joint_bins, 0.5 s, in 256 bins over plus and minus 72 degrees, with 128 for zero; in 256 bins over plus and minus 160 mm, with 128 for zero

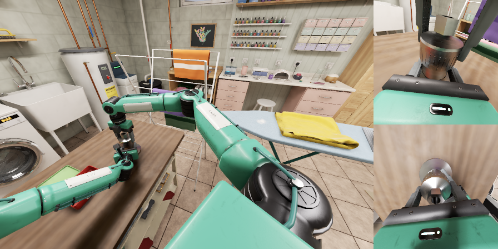R joints 93 28 -99 69 96 -84 -83, 729 -192 101, -1 1 -100, -83 -56 0, 73. L joints 83 -3 -119 74 -8 -51 -62, 733 -194 43, 87 -45 -21, -46 -89 0, 61. Torso joints 592. Base. Camera 119 -64 579, 57 -58 -58, -71 -71 0

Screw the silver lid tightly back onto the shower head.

130 128 125 128 130 130 232 138 128 128 128 128 128 128 128 112 128 128 128 128
